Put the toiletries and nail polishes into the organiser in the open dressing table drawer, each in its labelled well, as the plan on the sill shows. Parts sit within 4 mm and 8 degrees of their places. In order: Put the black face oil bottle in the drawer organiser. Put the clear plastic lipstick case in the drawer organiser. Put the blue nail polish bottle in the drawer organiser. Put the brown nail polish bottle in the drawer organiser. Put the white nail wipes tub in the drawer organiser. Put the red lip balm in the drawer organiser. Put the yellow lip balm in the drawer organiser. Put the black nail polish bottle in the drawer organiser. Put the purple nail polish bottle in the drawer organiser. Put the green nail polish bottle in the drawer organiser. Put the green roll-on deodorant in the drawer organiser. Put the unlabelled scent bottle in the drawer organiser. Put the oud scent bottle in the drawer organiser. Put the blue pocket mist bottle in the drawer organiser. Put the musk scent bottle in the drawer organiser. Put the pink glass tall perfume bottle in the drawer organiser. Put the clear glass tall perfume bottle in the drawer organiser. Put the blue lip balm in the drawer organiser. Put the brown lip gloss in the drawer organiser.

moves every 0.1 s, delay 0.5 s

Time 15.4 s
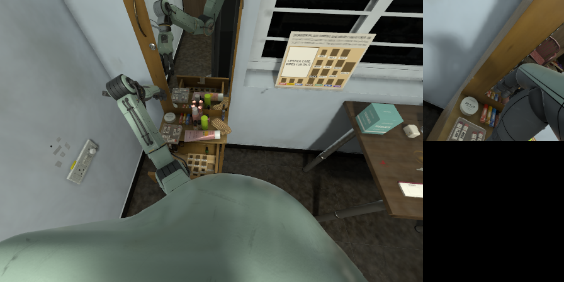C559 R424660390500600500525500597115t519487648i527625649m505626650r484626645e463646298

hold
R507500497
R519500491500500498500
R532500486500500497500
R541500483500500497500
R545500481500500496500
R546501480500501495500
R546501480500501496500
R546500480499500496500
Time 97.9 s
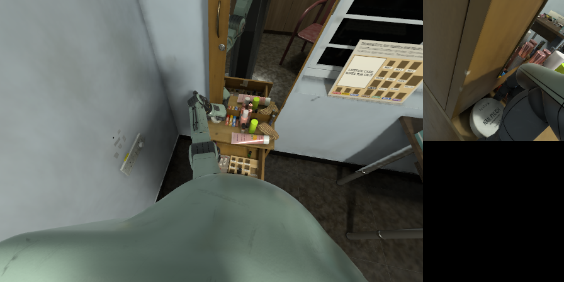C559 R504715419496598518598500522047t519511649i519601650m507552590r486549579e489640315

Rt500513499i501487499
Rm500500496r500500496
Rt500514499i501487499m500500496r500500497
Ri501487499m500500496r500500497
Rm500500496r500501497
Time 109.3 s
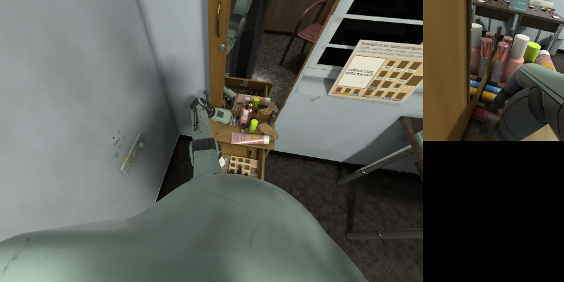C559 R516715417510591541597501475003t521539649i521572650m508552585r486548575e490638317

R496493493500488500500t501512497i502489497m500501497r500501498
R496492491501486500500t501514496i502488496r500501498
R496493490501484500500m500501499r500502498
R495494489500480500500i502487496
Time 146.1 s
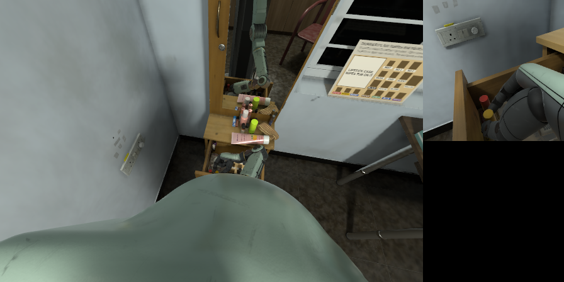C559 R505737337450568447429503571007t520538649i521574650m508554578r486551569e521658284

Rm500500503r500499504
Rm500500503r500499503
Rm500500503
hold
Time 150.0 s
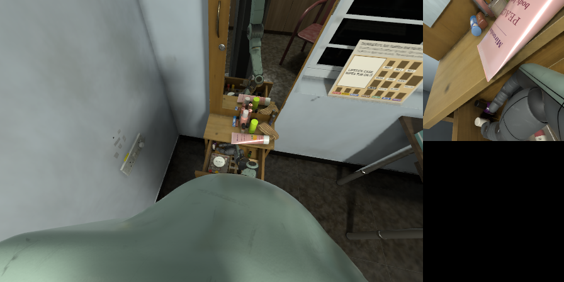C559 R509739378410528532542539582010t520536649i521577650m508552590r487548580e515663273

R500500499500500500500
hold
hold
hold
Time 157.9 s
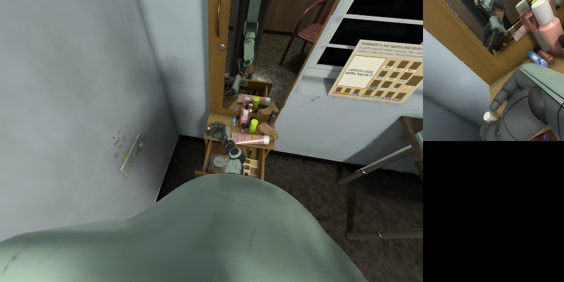C559 R494707390417532545553520583017t519531649i520581650m509553581r486551572e503667257

R499499500495501497500
R498498500491503494500
R498497500489504492500
R499497500488503490500
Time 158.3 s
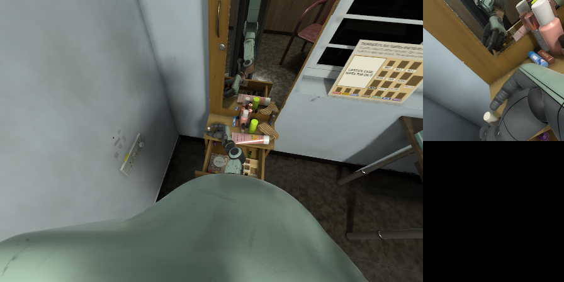C559 R494706390417532545553520583018t519530649i520582650m508552587r486549578e503667257

R499496501488503489500
R499497502488504489500
R498497502486504487500
R497496502484503484500
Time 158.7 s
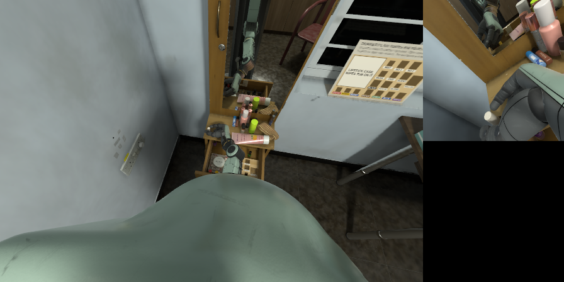C559 R493706390420541544556524579018t519530649i520582650m508552589r486548579e502667256

R497496503483503482500
R497497503482503480500
R496496503482502479500
R495497504482501479500
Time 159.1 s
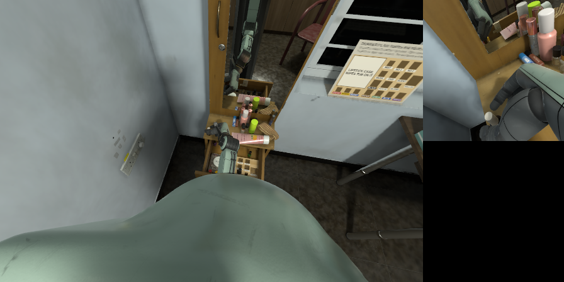C559 R493706390431561539565529571018t519530649i520582650m508552589r486548579e501667258

R495498504483500478500
R495498504483499478500
R494499504483498478500
R494500504483497478500
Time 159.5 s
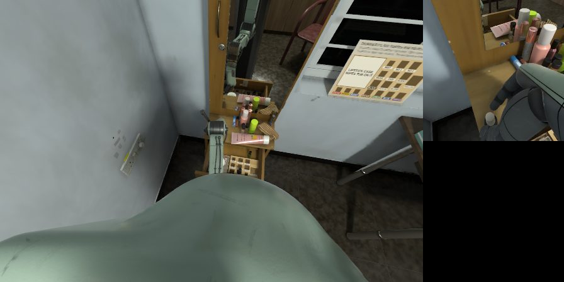C559 R493705390453585524576525560018t519530649i520582650m508552589r486548579e499665268

R494500503485497479500
R495500502487497482500
R496500501491497488500
hold
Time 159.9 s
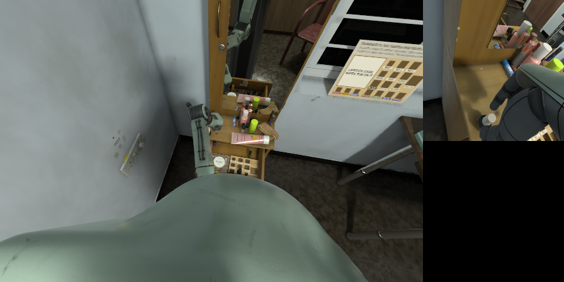C559 R493705391483599501583514554018t519530649i520582650m508552589r486548579e493660284

hold
hold
hold
hold
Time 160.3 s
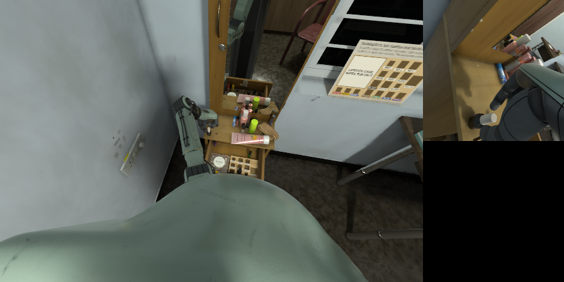C559 R492705391512597480583501555018t519530649i520582650m508552589r486548579e485652298

hold
R499500499t500502500i500498500
Rt500506500i500494500
hold
Rt500505500i501494500
Rt500504500i501494500
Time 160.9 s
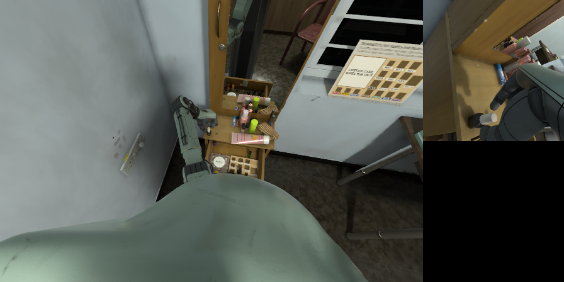C559 R492705391514597479583500556018t519530649i520582650m508552589r486548579e484651300

Rt500504500i501494500
Rt500504500i501494500
Rt500501500i500498500
Rt500505498i500494498
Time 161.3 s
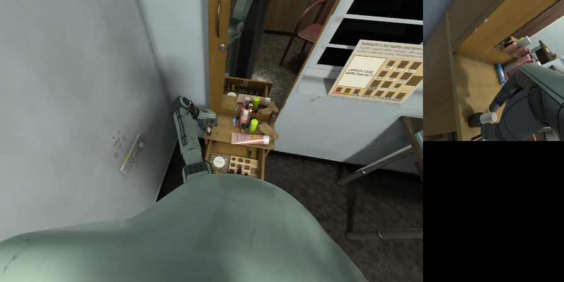C559 R492705391514597479583500556010t520535649i521577650m508552589r486548579e484651299

Rt501510497i502490496m500500496r500500497
Rt501513496i502487495r500500496
Rm500500496
Rt502513496m500500496r500500497
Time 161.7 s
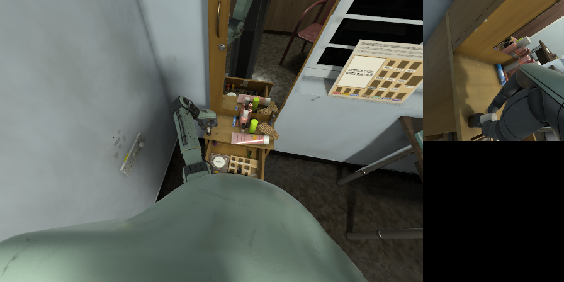C559 R492705391514597479583500556005t520538649i522572651m508552589r486548579e484651299

Rm500500496r500500497
Rm500500496r500501497
R501499499t503509498i501493498m500500496r500501497
R503497495t503506499i501496499m500500496r500501497
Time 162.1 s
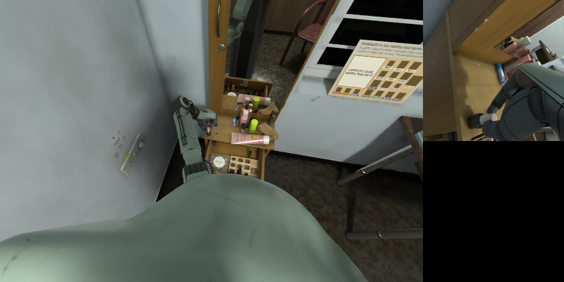C559 R492705391514597479583500556003t519539648i522569650m508552586r486548576e484651299

R506494490499500500500m500501497r500501497
R511492481m500501499r500501498
R516492473
R521501466i500494498m500500501r500501500
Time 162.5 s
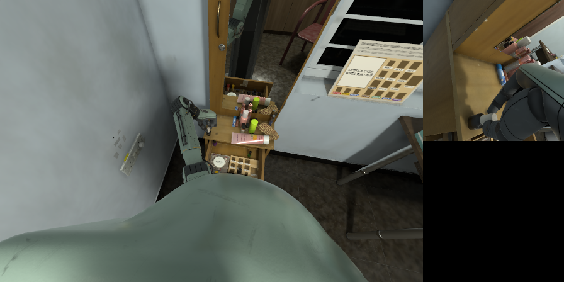C559 R492705391514597479583500556003t518539648i522569650m508553581r486549573e484651299

R525511462t501508498i500493498m499500500
R527521462t501509498i501491498m500500499r500501499
R527526465t502510497i502490497
R526529467t502511497i502489496m500500498
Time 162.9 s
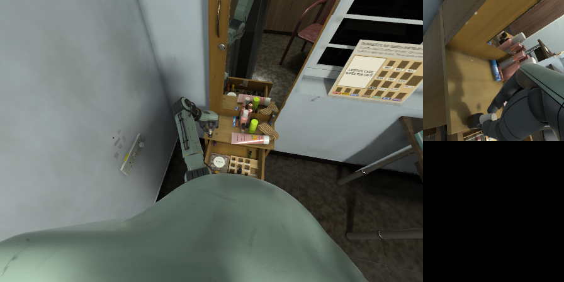C559 R495702384514597478583501556004t520539649i522570650m508554578r486550569e485654295

R526529467t502513497i502488496r500500499
R526529467500501499500t502513496
R526529468
R524528470
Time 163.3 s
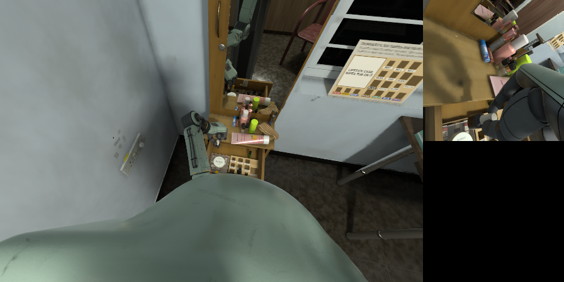C559 R506708369514597478583501557004t519539649i521570650m508554577r486551569e492662279

R521525472
R516519478
R511513486
R505506493
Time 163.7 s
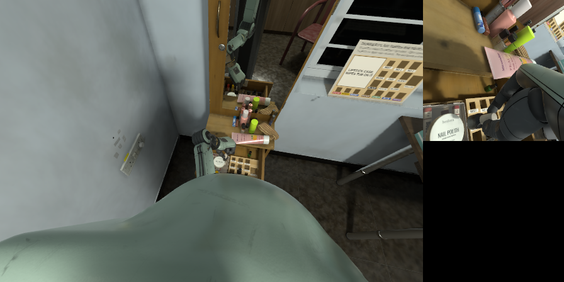C559 R518721354514597478583500556003t519540648i522570650m508554576r486551568e496667263

hold
hold
R500500500
R500501500
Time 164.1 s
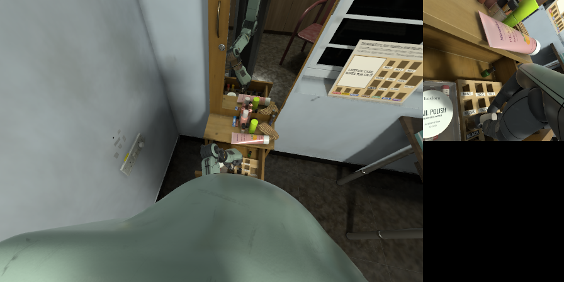C559 R526731344514597478583500556003t519540648i522570650m508554576r486551568e499668251

R501503501501500500500
R501504501t503512497
R500504500
R500504500
R500504500
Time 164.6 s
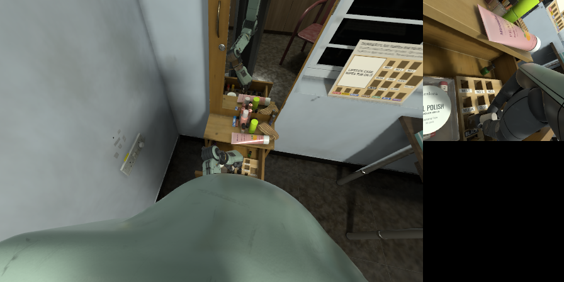C559 R527732342515596478583500556003t519540648i522570650m508554576r486551568e499668249

R500503500
hold
hold
hold
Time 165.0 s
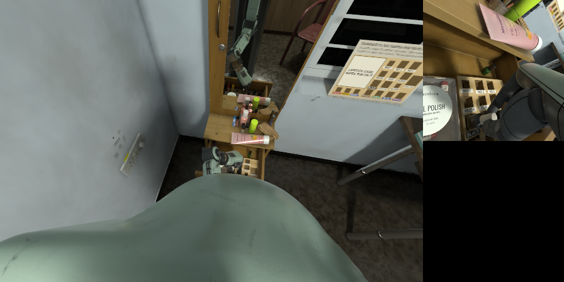C559 R527733342515597479583500556003t519540648i522570650m508554576r486551568e499668249

R500503500
R500506500500500501500
R500507500
R500506501
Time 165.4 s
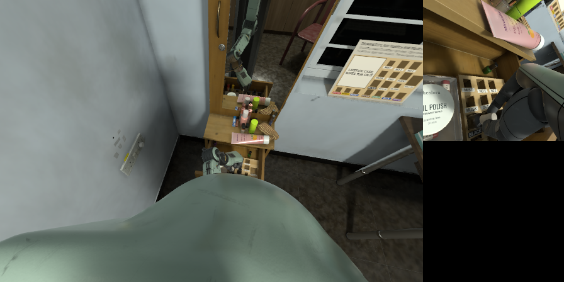C559 R527735342515597479583500556003t519540648i522570650m508554576r486551568e499668249

R500504500
R500502500
hold
hold
Rt504512496
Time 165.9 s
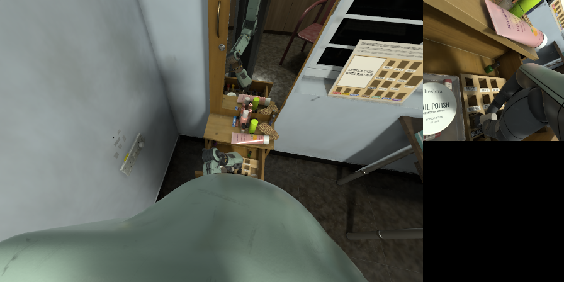C559 R527737343514597479583500556003t519540648i522570650m508554576r486551568e499668249

hold
hold
R500501500
R500502500t502509498i501491497
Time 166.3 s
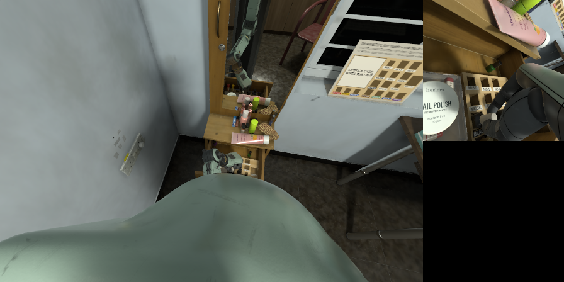C559 R527738343514597479583500556003t519540648i522570650m508554576r486551568e499668249

R500502500t500503499i500497499
Rt500499500i500501500
hold
Ri500501500
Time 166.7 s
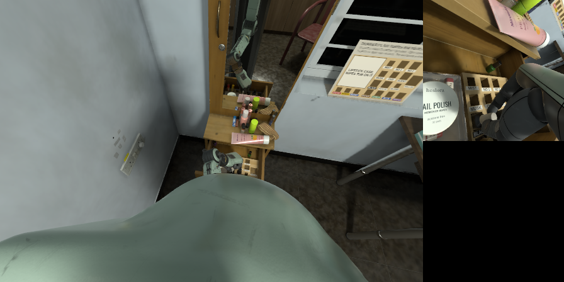C559 R527738343514597479583500556003t520540648i522570650m508554576r486551568e499668249

Rt500499500i500501500
Rt500497500i499503500
Rt500494500i499507500m500499503r500499503
Ri499506500m500500505r500498507
Rt500498500m500497507r500497508
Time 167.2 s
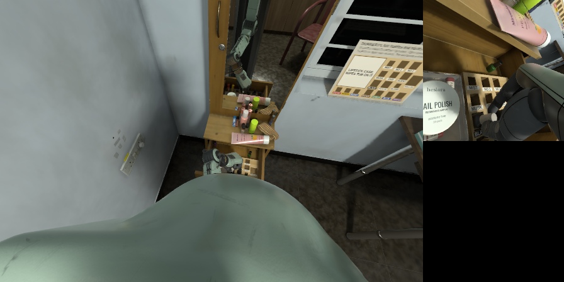C559 R527739343514597479583500556006t520538648i522572650m508554576r486551568e499668249

Rt500501500m500499508r500498507
Rm500500505r500500505
Rm500502504
Rm500500503r500500502
Rm500500503
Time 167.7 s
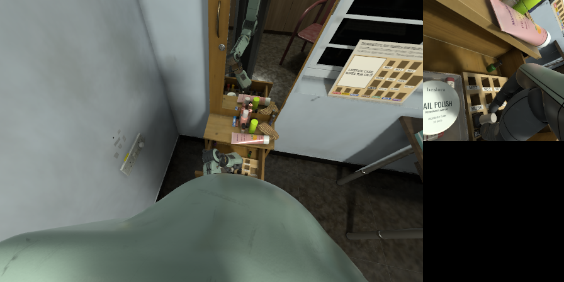C559 R527739343514597479583500556013t520533648i521578650m508553578r486550571e499668249

R499499501501500500500m500500503
R497498506502502502500
R494497512504505506500
R492494518509509511500
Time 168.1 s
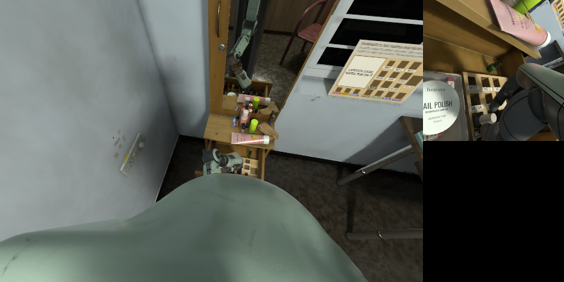C559 R527739343514597479583500556013t520534648i521579650m508552586r486549579e499668249

R491493521514513514500
R492493521517514516500
R493495520519514517500t499501500i500497499
R494497519520513515500t499504500i500496499
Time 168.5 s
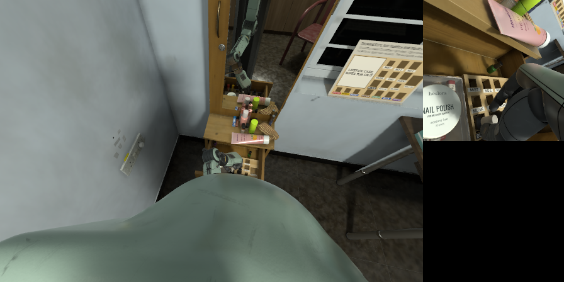C559 R526738345511598481584501554013t520534648i521579650m508552590r486548579e499668250

R494499518521513514500t500503499i501495499m500500499
R493500518523513512500t500500501i500500501m499500500
R492501518525512511500t500499500i500502500
R491502518525511509500t500504499i500497499m500500499r500500499
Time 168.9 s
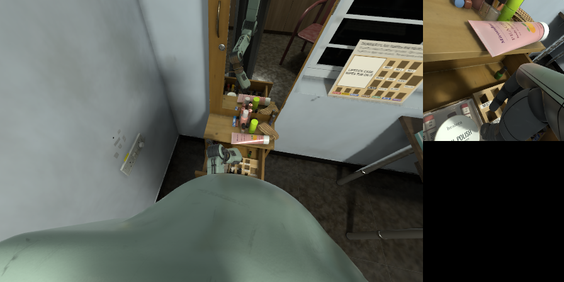C559 R521736354488599503592510538013t520534648i521579650m508552590r486548579e499668252

R492502518524510507500t500501500i500498500m501500500r500500501
R492503516521507505500t500502500i500498500r500501500
R492504514517505504500t501505499i501495499m500500498r500501498
R492505513516503503500t500500501i500501500m499500500r501500500
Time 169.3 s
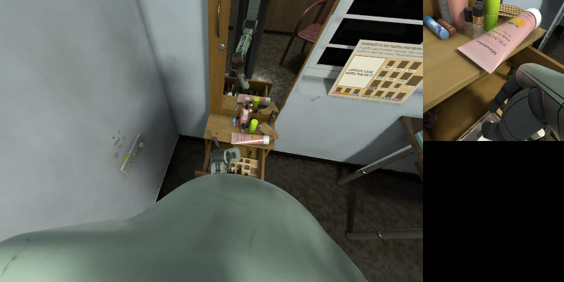C559 R518735363473590534595518526008t520537648i521575650m508552589r486548579e499668247

R492507513514500503500t500499501r500499501
R492511514509494503500
R494511513505491502500t500499500m500500501
R498505507502494501500
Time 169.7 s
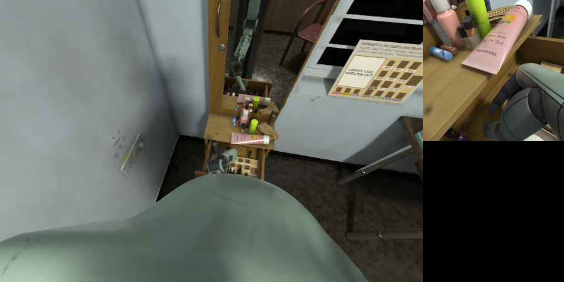C559 R515735373471570566596522519006t519537648i521574650m508552589r486548580e499668243

hold
R500500499
hold
hold
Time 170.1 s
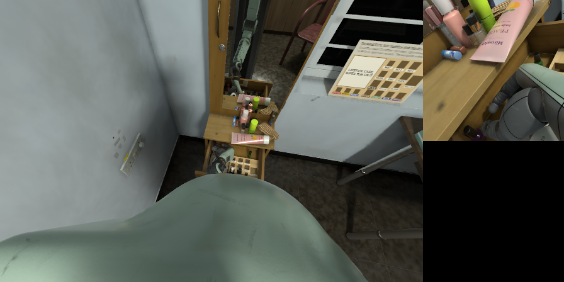C559 R511737380467554577594523525006t520538649i521574650m508552589r487548580e499668247

R498500502501501501500
R496501504502501502500
R497503504501499502500
R499504504499496501500
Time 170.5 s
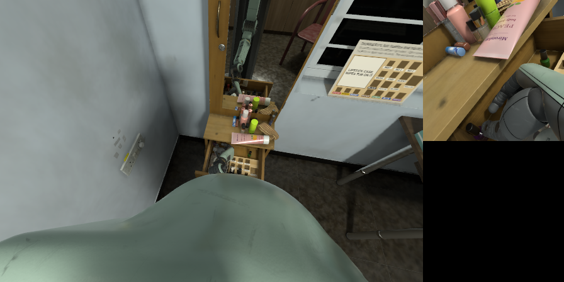C559 R510739381462552576593523530007t520538649i521575650m508552590r486548580e499668249

R500504504499494501500
R500505503498494501500
R500504503498494501500
R500503504499494501500
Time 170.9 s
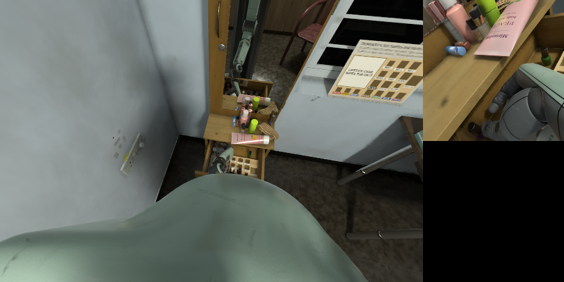C559 R509739382462550577592524530007t520538649i521575650m508552590r486548580e499668249

R500504503499494500500
R500504503499494500500
R500504503498493500500
R500504502498493500500
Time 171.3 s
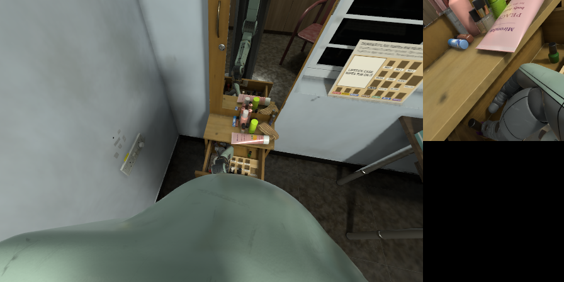C559 R508741384455551573589526537007t520538649i521575650m508552590r486548580e499668252

R499504502499493500500
R500504502499493499500
R500504502499492499500
R500504503499492500500
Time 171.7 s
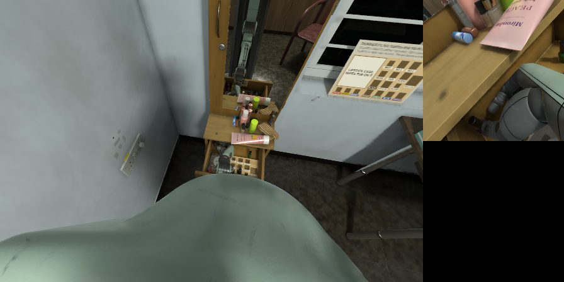C559 R508743385448552568585528544007t520538649i521575650m508552590r486548580e500668255

R499504503499492499500
R499504502499490498500
R498503502500491498500
R495502503501495499500
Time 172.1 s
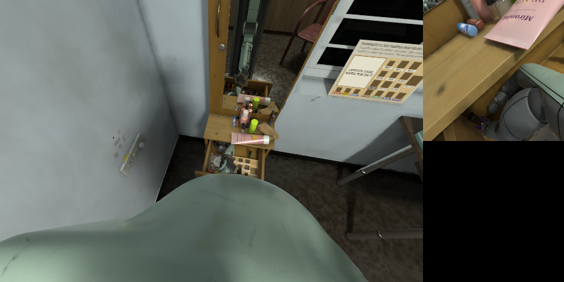C559 R508744386442553562581528552007t520538649i521575650m508552590r486548580e502667258

R493501503
R494501503
R496501500501498500500
R498501495502495500500
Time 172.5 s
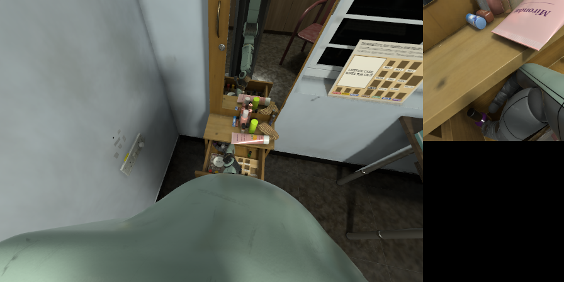C559 R507746386434555552573528563007t520538649i521575650m508552590r486548580e504666263

R500500492501492500500
R501500491500491501500
R501499492499490502500
R500500492497489503500
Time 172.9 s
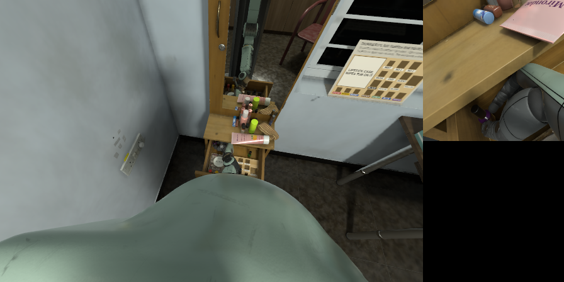C559 R504747388433555550571527565007t520538649i521575650m508552590r486548580e504666266

R501499494497491503500i500498500
R504500497498495502500
R505501501500502500500
R502500507503509497500
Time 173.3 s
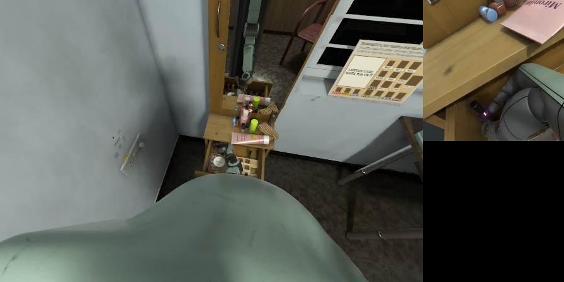C559 R504747384427554543562526574007t520538649i521576650m508552590r486548580e505666266

R498500508504511496500
R495500505
R495500501500500500500i500501500
R498500496498495502500
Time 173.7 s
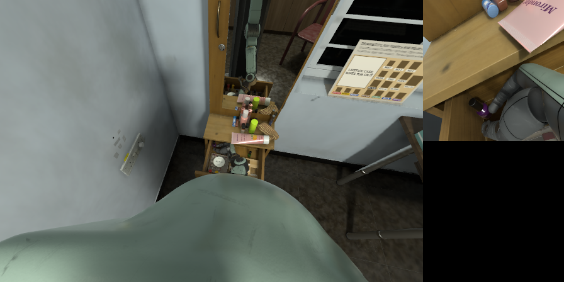C559 R505747381422552534554530578007t520538649i521575650m508552590r486548580e508665269

R501500493497491503500
R502499493496489504500
R501499494494488506500i500499500
R500500494492488507500i500498500
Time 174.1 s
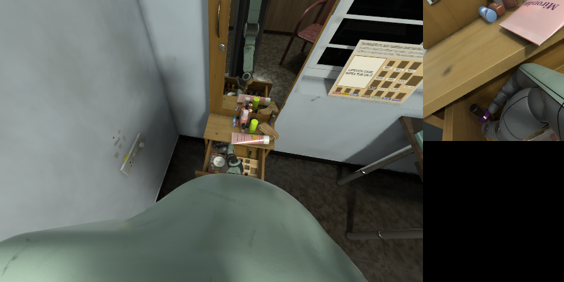C559 R505747385428554544563526573006t520538649i521574650m508552590r486548580e506666266

R501500495493490506500
R503500496496494503500i500497500
R505499498
R506499499501499500500i500500499
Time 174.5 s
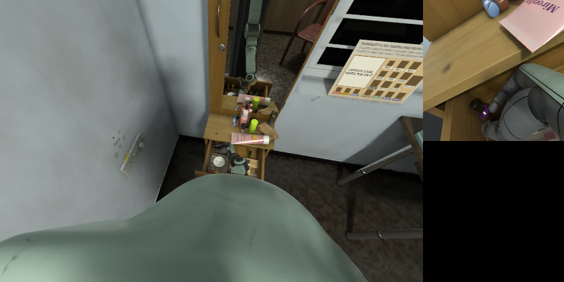C559 R504747381420551531552533579008t520538649i521577650m508552590r486548580e508665269

R505499500i500501500
R503500500
R501500500
hold
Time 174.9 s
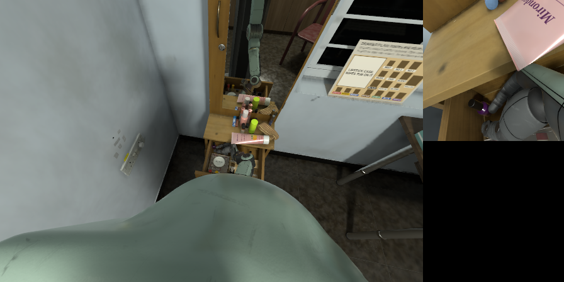C559 R505746378414547517540542582006t520538649i521574651m508552590r486548580e514662277

hold
hold
R502497502506503503500t500499500i500501500
R503494504511505505500
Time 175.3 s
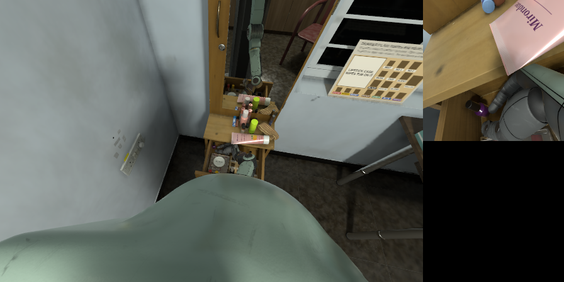C559 R507746378414547517539541582007t520538649i521575650m508552590r486548580e515661277

R499494507513506505500
R492494510513506504500
R489496509510504503500
R490498507507502502500
R493499505505501502500
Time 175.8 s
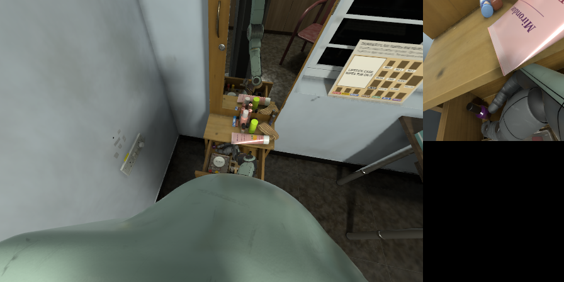C559 R508745379413544522540537584007t519537649i521575650m508552590r486548580e515661277

R494499503
R497499502501500501500
R499500500501500500500
hold
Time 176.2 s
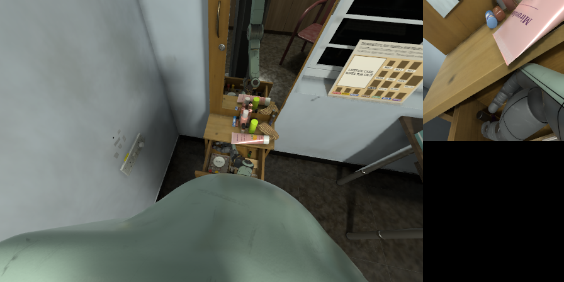C559 R505742384413534535544525586008t519537649i521575650m508552590r486548580e515661279

R499500500t500502500i500497500
Rt500505500i500494500
Ri500494500
Rt500505500
